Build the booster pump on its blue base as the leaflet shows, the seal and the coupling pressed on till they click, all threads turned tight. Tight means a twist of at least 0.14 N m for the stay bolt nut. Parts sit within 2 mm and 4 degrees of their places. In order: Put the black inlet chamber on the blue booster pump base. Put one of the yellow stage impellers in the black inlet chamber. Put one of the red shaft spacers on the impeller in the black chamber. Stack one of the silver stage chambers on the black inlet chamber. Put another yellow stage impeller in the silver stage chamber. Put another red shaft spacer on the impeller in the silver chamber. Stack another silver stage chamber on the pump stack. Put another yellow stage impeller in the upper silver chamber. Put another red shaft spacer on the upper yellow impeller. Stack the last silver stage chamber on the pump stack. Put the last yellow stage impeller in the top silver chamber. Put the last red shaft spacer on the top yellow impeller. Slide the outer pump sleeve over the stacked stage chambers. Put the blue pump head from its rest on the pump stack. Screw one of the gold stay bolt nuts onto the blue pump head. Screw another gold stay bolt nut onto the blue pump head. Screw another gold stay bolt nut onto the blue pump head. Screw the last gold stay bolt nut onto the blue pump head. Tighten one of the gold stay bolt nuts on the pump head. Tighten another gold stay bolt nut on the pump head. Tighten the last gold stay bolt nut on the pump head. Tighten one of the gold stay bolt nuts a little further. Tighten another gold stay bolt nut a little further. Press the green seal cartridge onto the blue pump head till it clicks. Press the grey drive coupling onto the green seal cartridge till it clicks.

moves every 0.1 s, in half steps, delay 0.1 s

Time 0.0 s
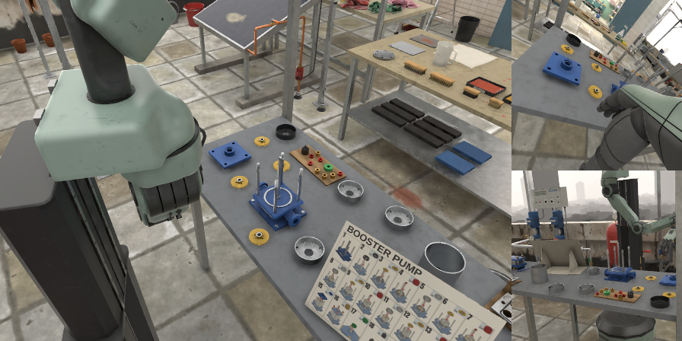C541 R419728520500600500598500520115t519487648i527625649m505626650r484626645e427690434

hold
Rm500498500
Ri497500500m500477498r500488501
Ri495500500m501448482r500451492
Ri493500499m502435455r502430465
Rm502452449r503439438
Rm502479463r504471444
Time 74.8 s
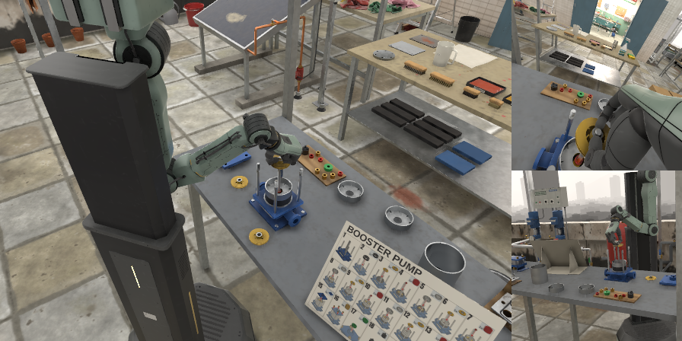C541 R520705499489597523592501539006t522537628i524572630m508554575r486551567e424691469

R500588498i501493497
R500586498t501507497i502492496
R500576500t501509496i502490495m500500501
R500562500t501510496i502489494
R500542500t501511495i502488493
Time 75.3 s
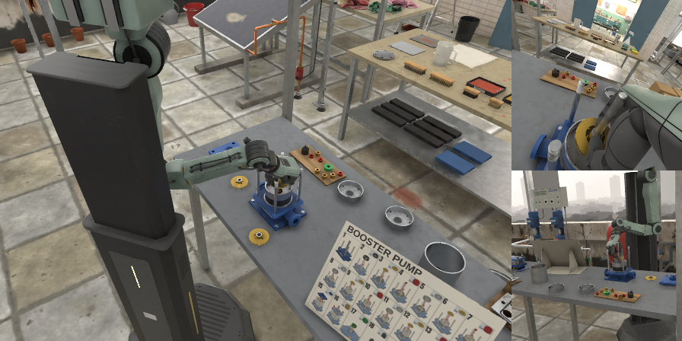C541 R520727499489597524592501539006t522537628i524571631m508554576r486551567e416690469

R500524500t501509496i502490495
R500512500t500503499i501497499
R500506498t500499500i500501500
hold
R500500500t500499500i500501500
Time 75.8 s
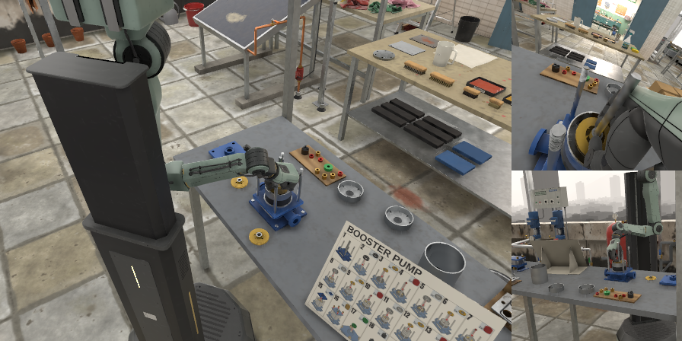C541 R520731499490597524592500539008t522536628i524573631m508554576r486551567e415690469

Rt500499500i500501500
Rt500496500i500503500
R500500500t500495500i499507500m500499504r500498504
Rt500497500m500500507r500497507
R500498500m500500507r500497508
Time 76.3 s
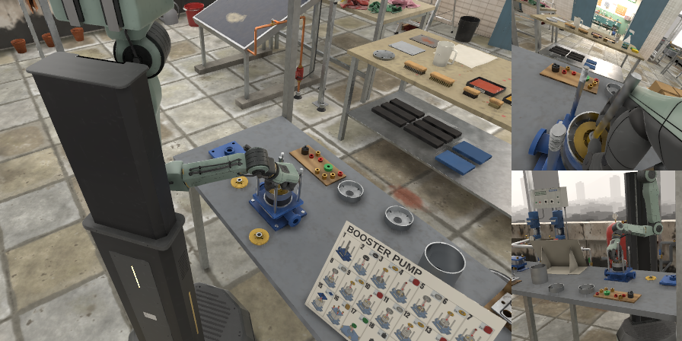C541 R520731499490597523592500539016t522532628i523580631m508553581r487549572e415690469

R500472500t500501500m500500507r500499507
R500440500t500499500i499502499m500499506r500500505
R500416500m500499505r500500504
R500402502i500501500r500500502
R503396503498494500500m500500502
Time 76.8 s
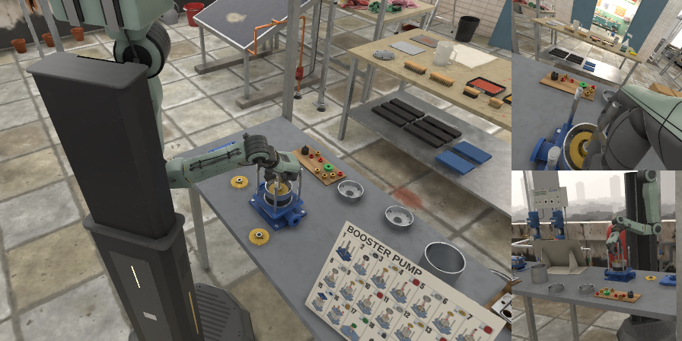C541 R520714499490597523592500539017t522531628i523582630m508552589r487548579e419691469

R506396507496488499500
R513410522491480498500
R525428542487470497500
R540464563487468497500
R550500579489470496500
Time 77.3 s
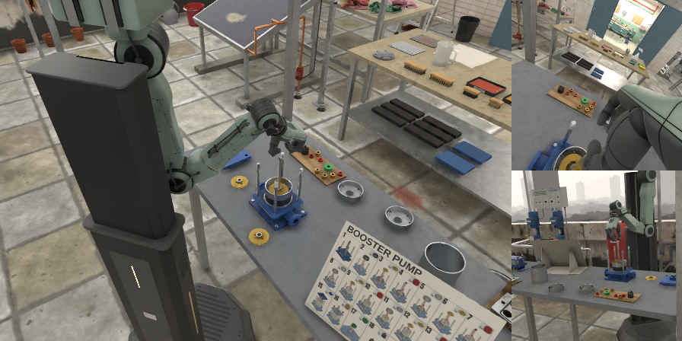C541 R526693507490599512582501557017t522531628i523581631m508552590r487548579e443690470

R551526585491472494500
R548542584494476493500
R546554580497480495500
R547558576494484493500
R547560576496484493500
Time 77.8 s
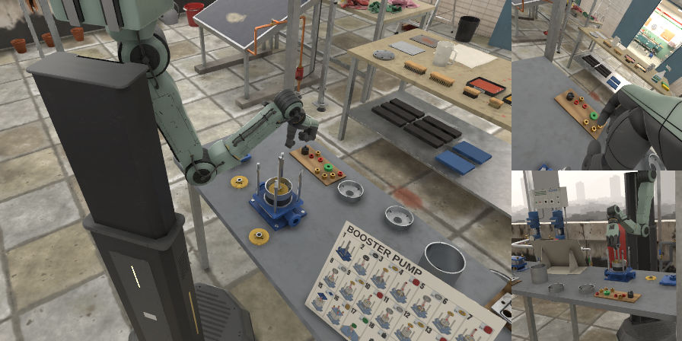C541 R539705529493600502568504573017t522531628i523581631m508552590r487548579e455688477

R547562576496482493500
R547562576496482491500
R544562574496482491500
R544562574498486492500
R546562574499488494500
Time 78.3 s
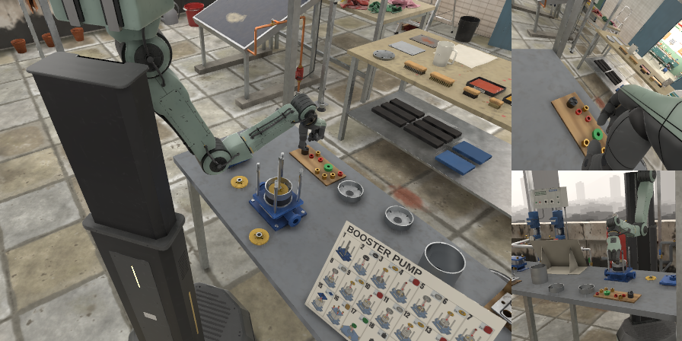C541 R552722550498600496555504583017t522531628i523581631m508552590r487548579e466683487

R544560570499488494500
R541558567498488492500
R537554560498488492500
R531548551498486492500
R528546547500486492500
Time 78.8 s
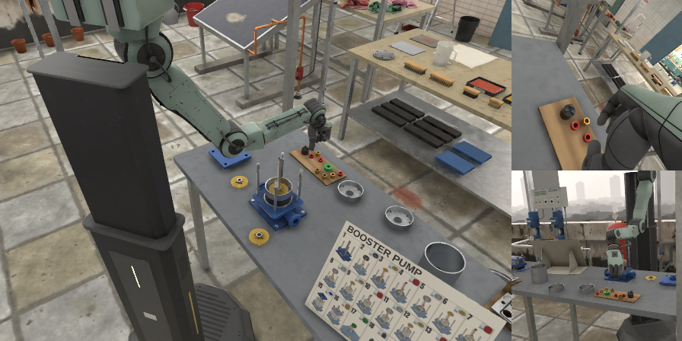C541 R564738569504600493542505590017t522531628i523581631m508552590r487548579e479674498

R522542536498484490500
R515534523498482490500
R507520513501488494500
R501508504
hold
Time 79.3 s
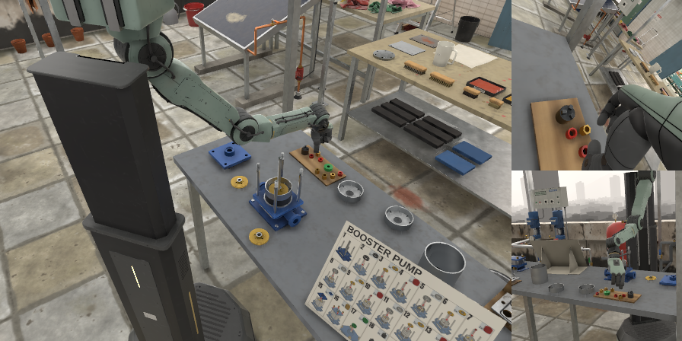C541 R568744574510599493533504594017t522531628i523581631m508552590r487548579e485668503

hold
R487526505500500498500
R473554510
R475562509
R487552507
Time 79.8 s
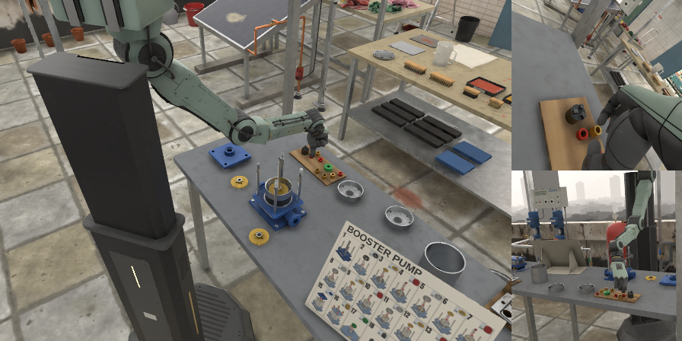C541 R563753575510599492533504594017t522531628i523581631m508552590r487548579e484668504

R494538501
R498524498
R500510500
hold
hold
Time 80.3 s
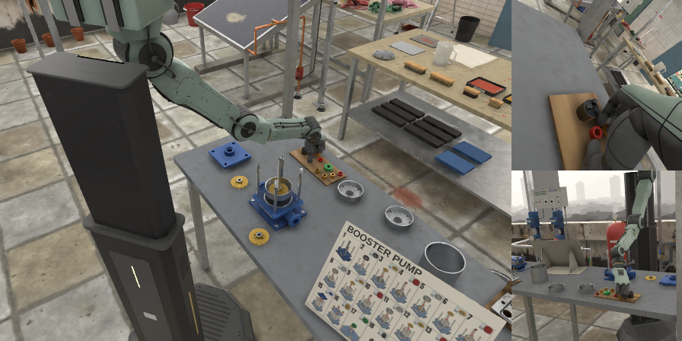C541 R563759576511599493533503594017t522531628i523581630m508552590r487548579e486666506

Rt500501500i500499500
Rt500505500i500496500
hold
Ri500496500
Rt500502500i500496501
Rt500502500i500496501
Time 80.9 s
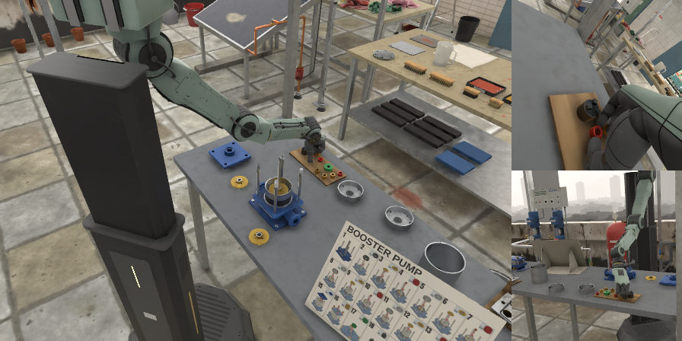C541 R563759576510599493533503594009t522536628i524576630m508552590r487548579e486666506

Ri500496501
Rt500503500i501495500
Rt500500499i500499499m500500499
Rt501503498i501497498m500500497r500501497
Rt501505497i501495497m500499496r500500496
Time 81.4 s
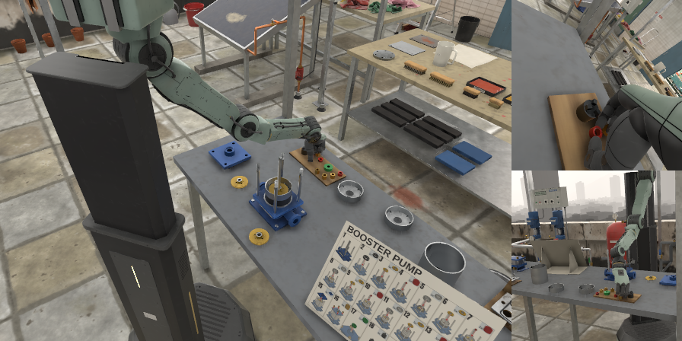C541 R563759576510599493533504594007t522537628i524573630m508553588r486549578e486666506

Rm500500496
Rt500506498m500500496r500500497
Rt500505499i500494498m500500496r500500497
Ri501494498m500500496r500500497
R500496500m500500496r500501497
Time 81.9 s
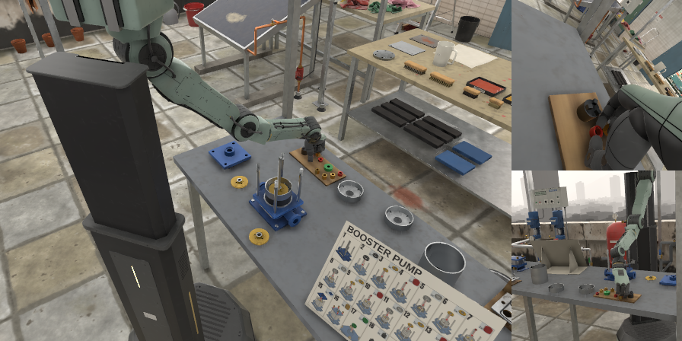C541 R563759576510599493533504594006t522538628i524572630m508552582r487549573e486666506

R500472500m500500496r500501497
R500444500500504500500
R497432495500510500500t501506498m500501497r500501497
R494428489500514500500
R491428486500518500500
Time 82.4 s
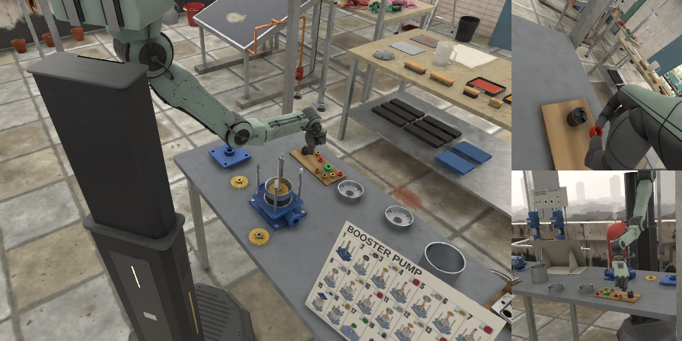C541 R562745574510599492539503592006t522538628i524572630m508553577r486550569e478673501

R487430478498520500500m500501499r500502498
R483432469498520500500
R477432458500520500500
R470432447500520502500
R466436438498520502500
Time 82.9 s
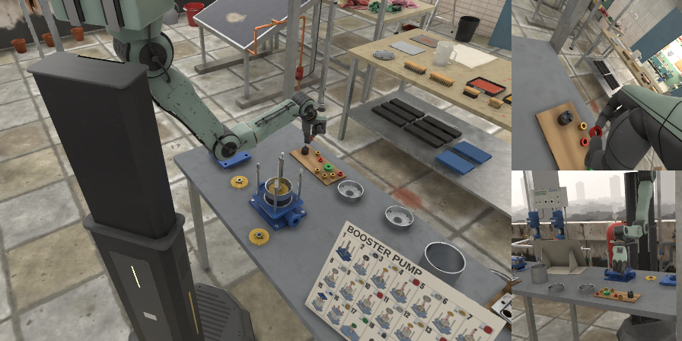C541 R556725564509599491556502583006t522538628i524572630m508554576r486552567e468681494

R465440430498520500500
R461448424498520500500
R457454421498518502500
R456460419498518502500
R456462417498518502500
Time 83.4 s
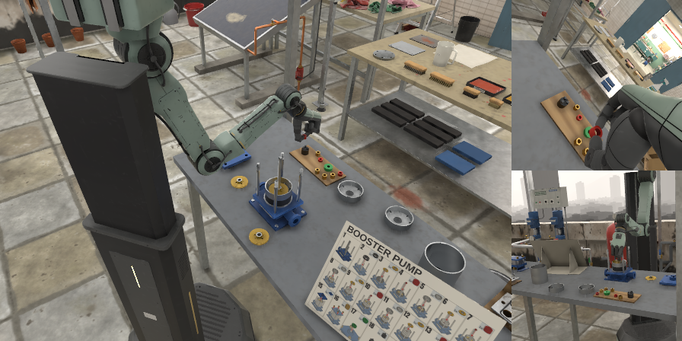C541 R545711544508599490570502571006t522538628i524572630m508554576r486552567e455687484

R457464415498518502500
R456464417498518502500
R456464417497516503500
R456466417496514501500
R455466415498514500500
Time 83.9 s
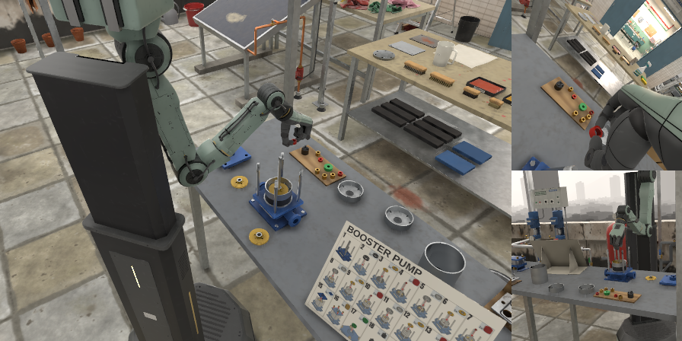C541 R532700520506599488581502559006t522538628i524572630m508554576r486552567e443690475

R455466413498514502500
R457470415498518502500
R458476419498524502500
R469490439498524502500
R483506467496518501500
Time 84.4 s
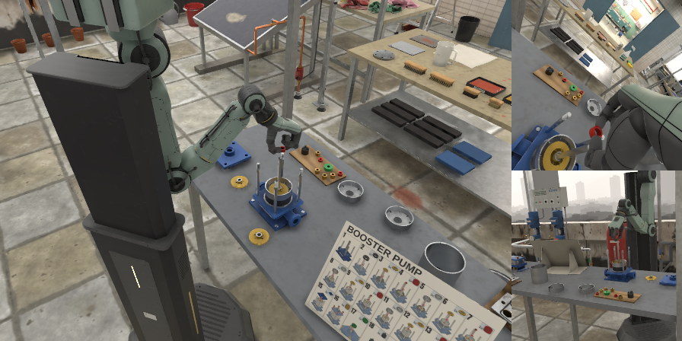C541 R520694498503599488591502542006t522538628i524572630m508554576r486552567e432691469

R496512489496510501500
hold
hold
hold
hold
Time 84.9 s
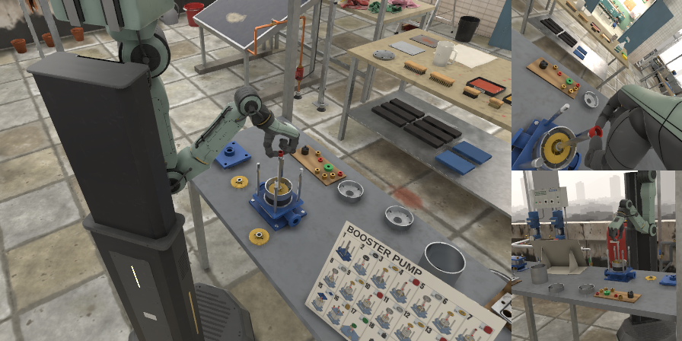C541 R520695497502599487592503539006t522538628i524572630m508554576r486552567e430691469

hold
hold
R498502500
hold
hold
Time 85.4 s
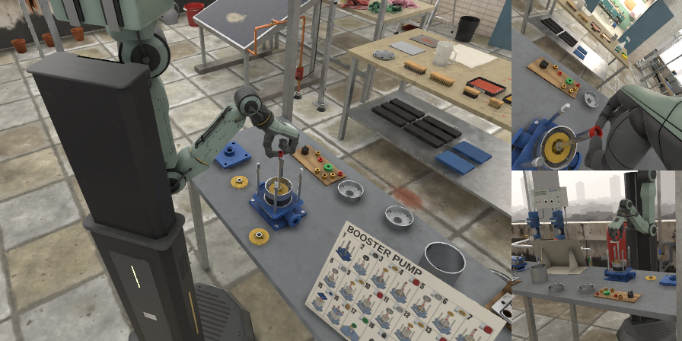C541 R520695497502599487592503539006t522538628i524572630m508554576r486552567e430691468

R500500500
R502508500502502502500
R502516500
R500518500
R500518500502500500500
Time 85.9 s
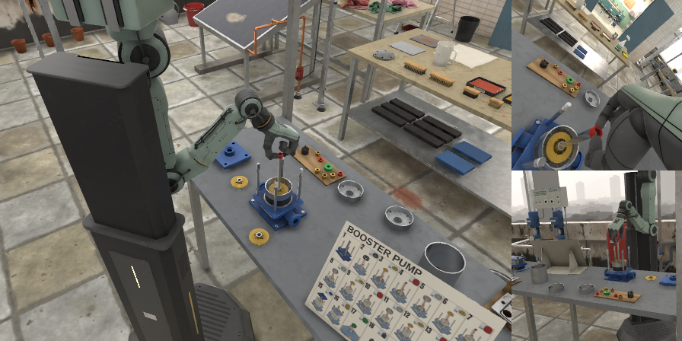C541 R520698497501599488592504538006t522538628i524572630m508554576r486552567e428691468

R500520500507500503500
R500524500513500505500
R502534498520500508500
R502544498529502510500
R500550498532502514500
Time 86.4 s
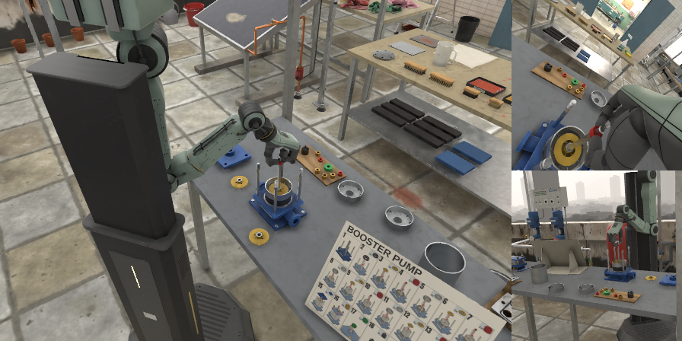C541 R520706498495600504592504539006t522538628i524572630m508554576r486552567e423691468

R500552498531502512500t502506498
R500560498524502509500
R500570500516500507500
R500572500507500503500
R500564500
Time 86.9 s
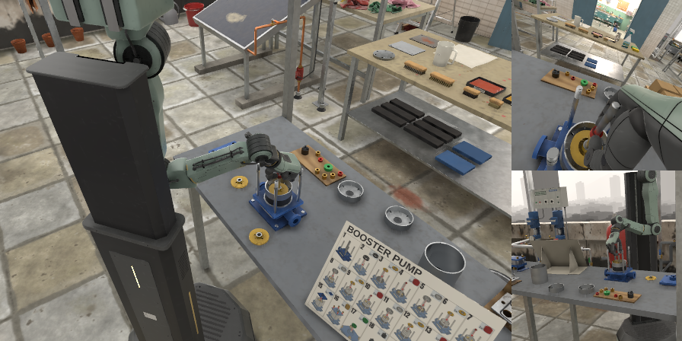C541 R520726498486596523592504539007t523538628i524572630m508554576r486552567e419690469

R498546500
R498528500t501504498i501496498
R498514500t500501500i500498500
R500506500t500499500i500501500
R500502500
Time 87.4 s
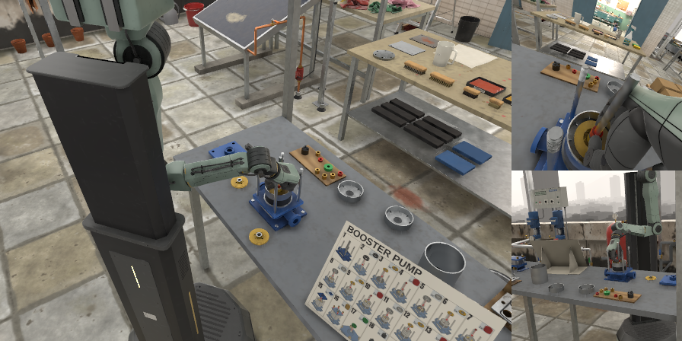C541 R520732498487596523592504539008t523537628i524573631m508554576r486552567e416690469

Rt500499500
R500500500t500499500i500501500
Rt500496500i499503499
Rt500494500i499507499m500499504r500498504
R500500500t499496500i499506500m500500507r500498506
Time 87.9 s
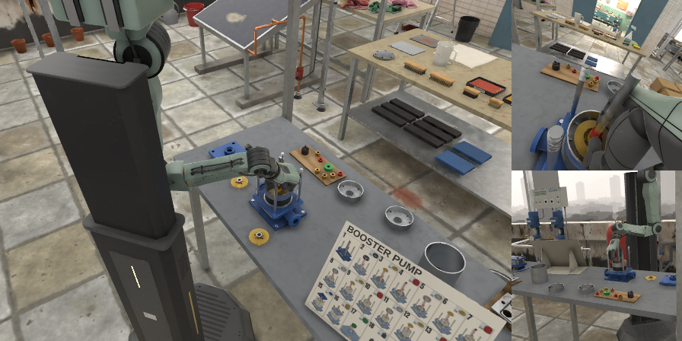C541 R520732498487597523592504539014t523533628i524577630m508554577r486552568e416690469

R500496500t499499500i499503500m500500507r500499506
R500470500i500500501m500500507r500499507
R500440500t500498500i500503500m500499506r500499506
R500416500t500494500i499506500m500499505r500498505
R500402500t500491501i499510500m500499503r500499503
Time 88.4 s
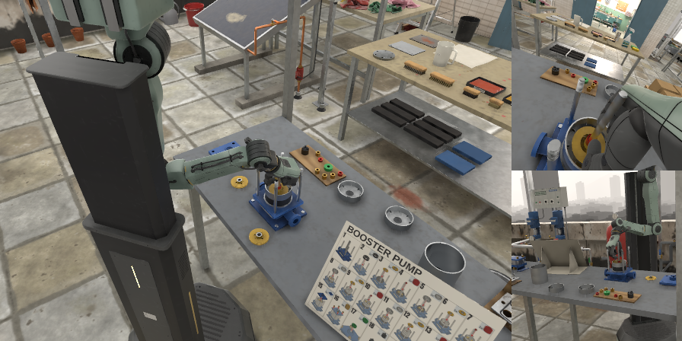C541 R520720498487597523592503538020t522529628i523583630m508553588r487549578e419690469

R502398500t498490507i497510506
R504398501t497490512i498507509m500500501
R521404504502500502500t497490516i498510516
R542416507502502502500t499492513i499510514
R570454514t502489508
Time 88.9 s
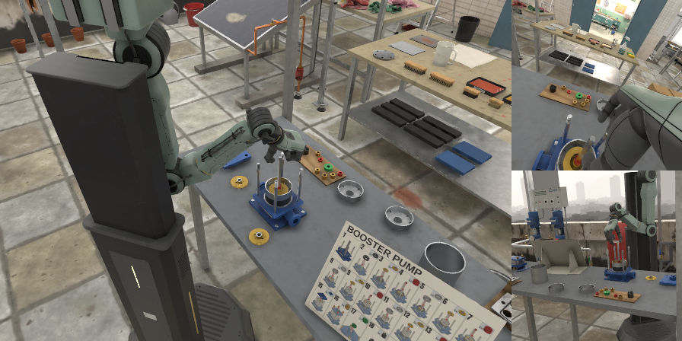C541 R524693499488596524593503537044t519513645i519600647m508552589r487548579e437691469

R592496519t501490503i500511503
R594526521500500500500t502487501i500512500
R590542518500502498500t502488501i500513500
R585554517t500488500i500511499
R583560517t498491499i500508499
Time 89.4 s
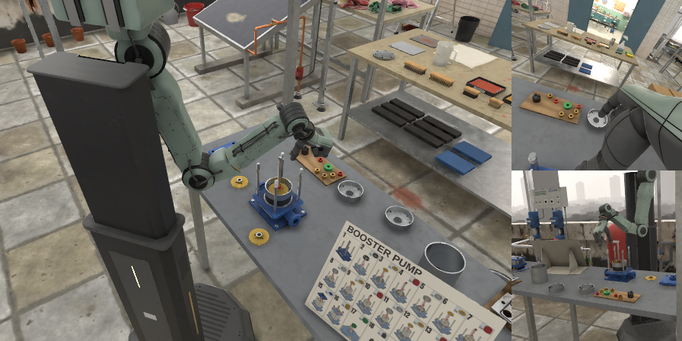C541 R552701505487596523593504537074t521493649i519619649m508552590r487548579e456688470

R581562516
R581564516i500502500
R583564517t499499500
R581564516499504496500
R577562516
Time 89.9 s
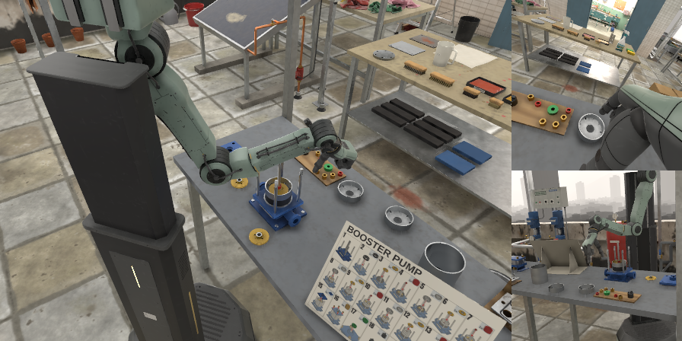C541 R572717509487596523593504536079t519489648i519623649m508552590r487548579e470683472

R575562517
R570560514
R566558513502502498500
R557554510
R547550508499502496500
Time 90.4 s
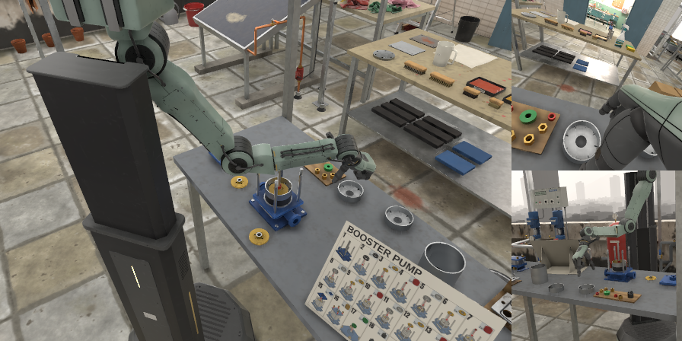C541 R591732513487596524593504536079t519490648i519622649m508552590r487548579e487674475

R530538506
R513520501
R502506500500502498500
hold
hold
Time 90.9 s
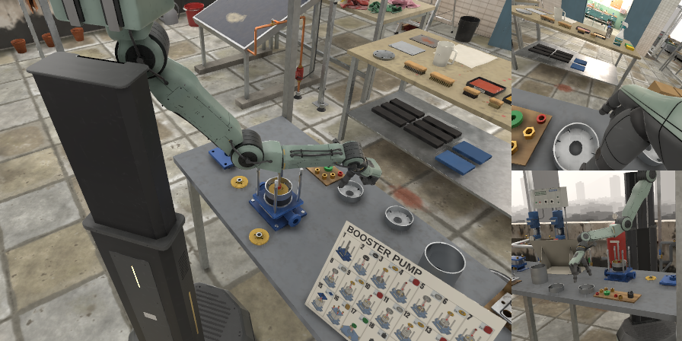C541 R596737513488596524594503535079t519490648i519622649m508552590r487548579e491671475

R494520511
R490540522
R490550522
R493550516500500498500
R495542507
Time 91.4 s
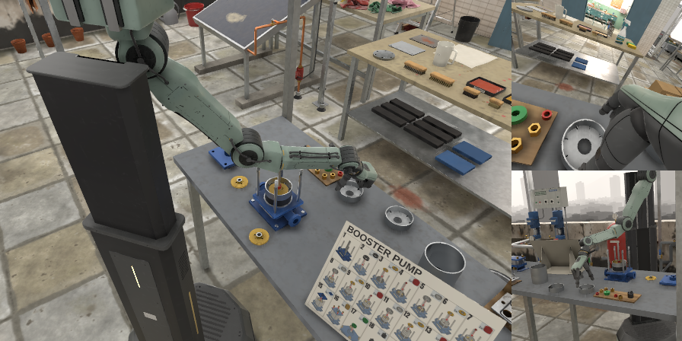C541 R594748518489597524594503535079t519490648i519622649m508552590r487548579e492670477

R498532502
R500522500
R500516500
R500508500
hold
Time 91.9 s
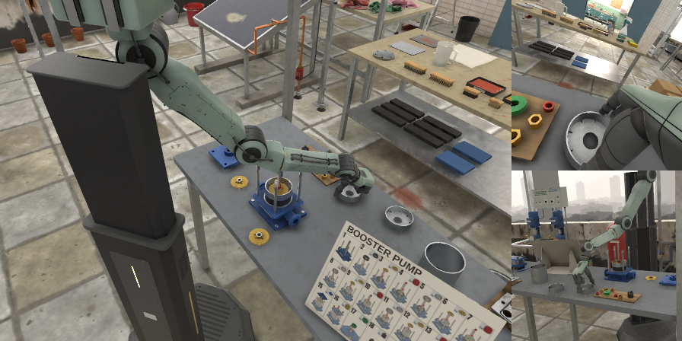C541 R594754518489597524594502535079t519490648i519622649m508552590r487548579e494668478

hold
Rt500504501i500496501
Rt500507501i500493501
Rt500510500i500490500
Rt500508500i500492500
Rt500503501i500497501m500500499
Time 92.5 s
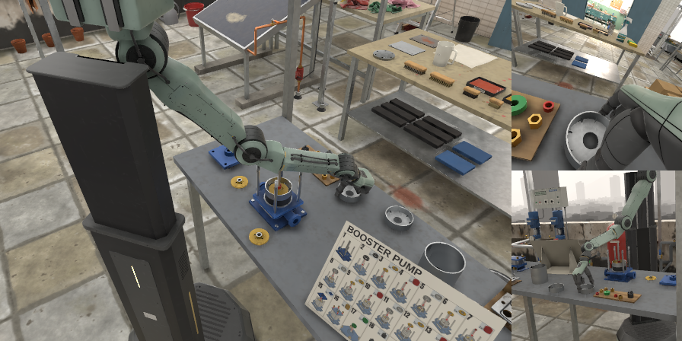C541 R594754518489597524594502535066t519498649i519613650m508552590r487548579e494669478

Rt500509502i500491502m500500496r500500497
Rt500517502i501483502r500500496
Ri501483502m500500496
Rt500518501i501483501m500500496r500500497
Rt501517501i501482501m500500496r500500497
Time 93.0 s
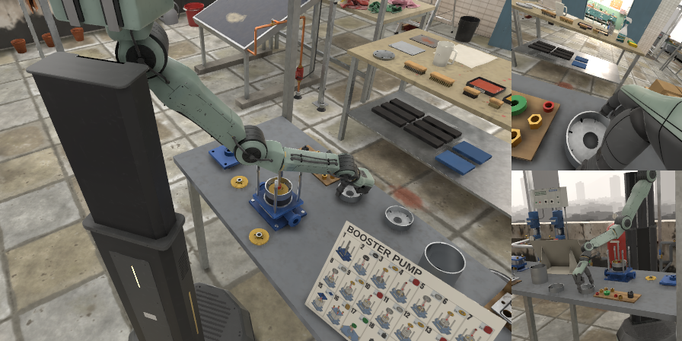C541 R594753518489597524594502535064t519500650i519612651m508553584r487549575e494669478

Rm500500496r500500497
Rm500500496r500501497
Ri501483501m500500496r500501497
hold
Rm500501497r500501497
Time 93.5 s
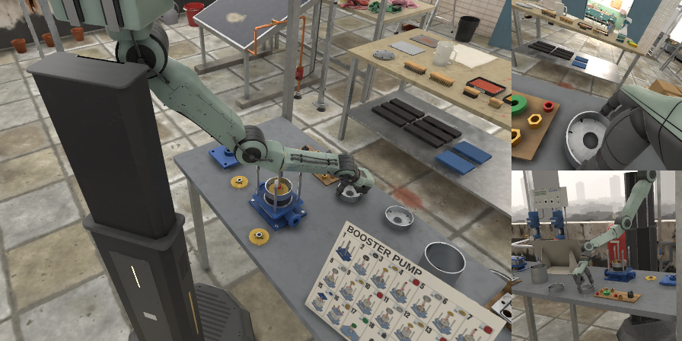C541 R594753518489597524594502535064t519500649i520611651m508553578r487550571e494669478

R500494500
R500468500
R500438500r500502498
R494418499500498500500
R485410497
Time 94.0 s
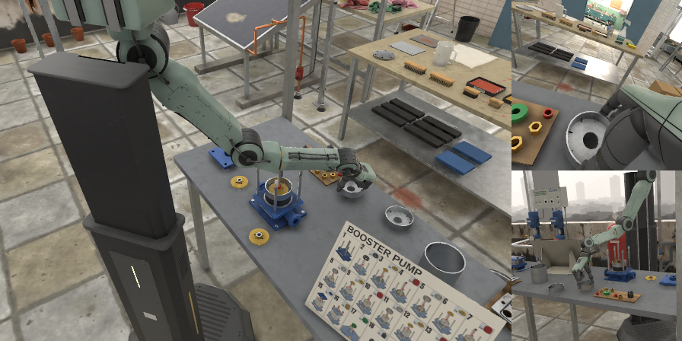C541 R593742518489597523594502535064t519500649i520612651m508554576r486552567e489672477

R476410493
R467412491
R459414488500498500500
R448418486
R439422484500498502500
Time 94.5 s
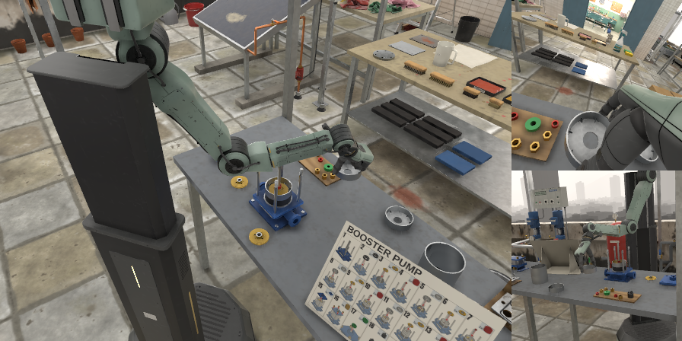C541 R583719515490597523593501536064t519500649i520612651m508554576r486552567e478679475

R431424482
R424428479
R420434478
R417438477
R413442477501496504500
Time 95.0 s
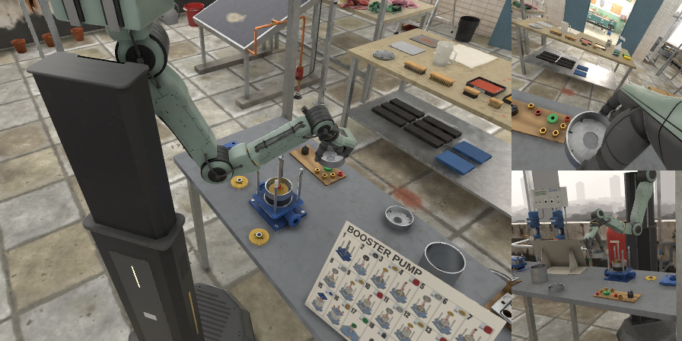C541 R562700509490597523593501536064t519500649i520612651m508554576r486552567e465685473

R413444477
R413446476
R411448476
R409452476
R409458474498498502500
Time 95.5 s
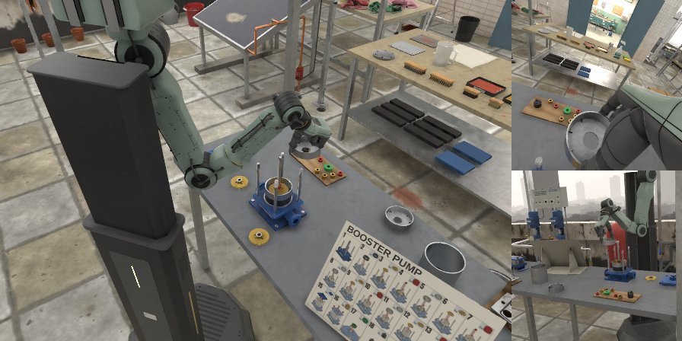C541 R537685503490597523593501537064t519500649i520612651m508554576r486552567e453688470

R405472475498496502500
R415494477
R448522485
R478534494
R494522499500498502500t502517501
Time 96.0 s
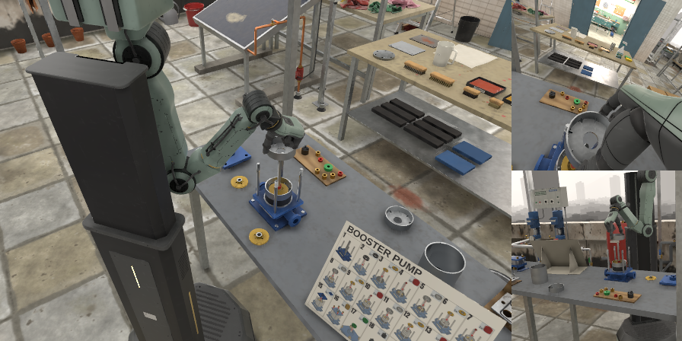C541 R520686498489597523592502538064t519500649i520611651m508554576r486552567e438691469

hold
hold
hold
hold
R502512498
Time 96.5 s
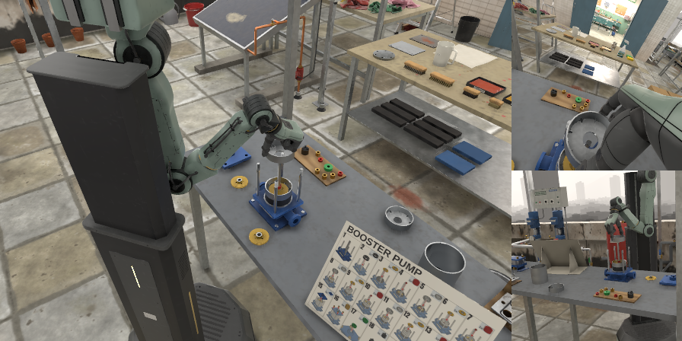C541 R520687498488597523592502539064t520500649i520611651m508554576r486552567e437691469

R504532499500500502500
R502558500
R500580500
R498594498
R498596498
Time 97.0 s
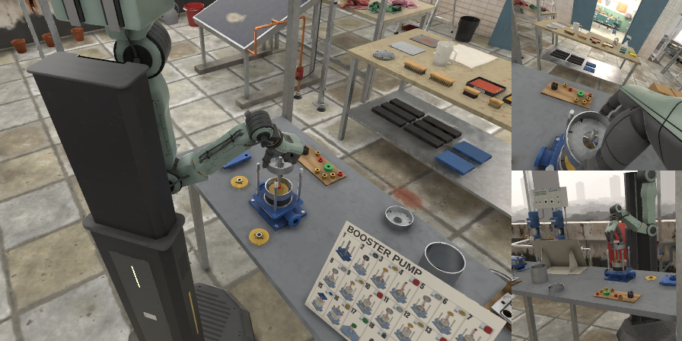C541 R520705498487596523592503539064t520500649i520612651m508554576r486552567e426691469

R498588500
R500576500
R500554500
R498532500t500513501i500487501
R498512500t500504501i500496501
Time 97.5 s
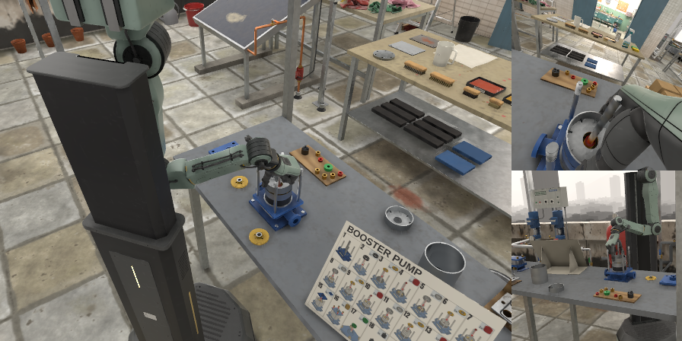C541 R520724498487596523592503539064t520500649i519612651m508554576r486552567e418690469

Rt500499500i500501500
hold
hold
Rt500499500i500501500
Rt500498500i500503500
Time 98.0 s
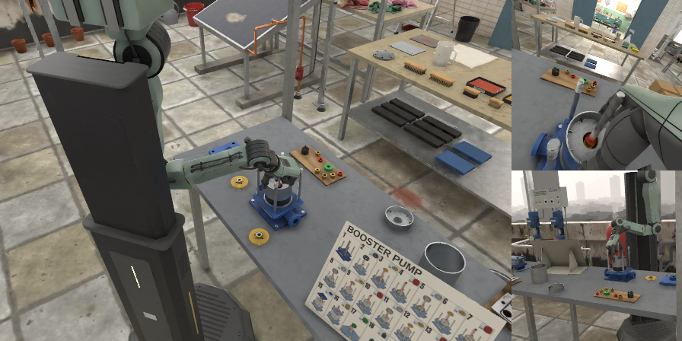C541 R520724498488597523592503539068t520497649i519614651m508554576r486552567e417690469

Rt500494499i500507499m500499504r500498504
Rt500494499i500507499m500499508r500498506
Rm500498509r500499506
Rm500500507r500499507
Rt500499500m500500506r500499506
Rr500498505
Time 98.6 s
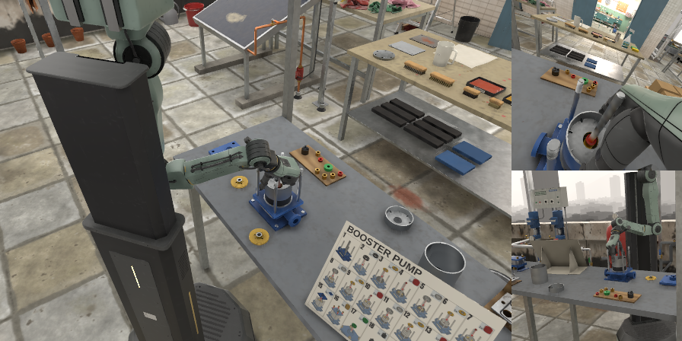C541 R520724498487597523592503539078t520490648i519622649m508552586r487550575e418690469

Rr500499503
hold
hold
R500468500
R500434500t500504500i500498500
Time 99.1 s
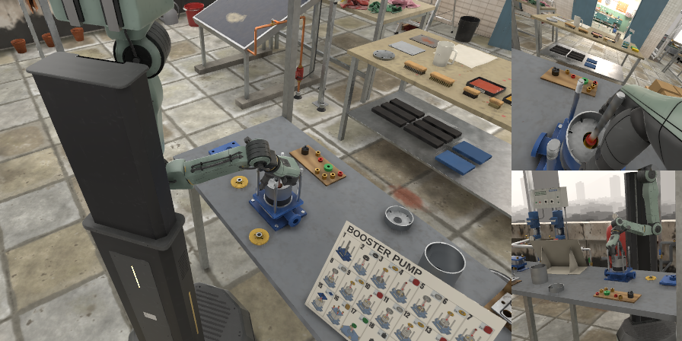C541 R520721498487597523592503539078t520490648i519622649m508552589r487548579e418690469

R502412500t500507501i500495501
R502404502t500510500i500492500
R500414510500508500500t499510500i500491500
R497432525500516500500t499511500i500490500
R495456542500524500500t500510500i500490500
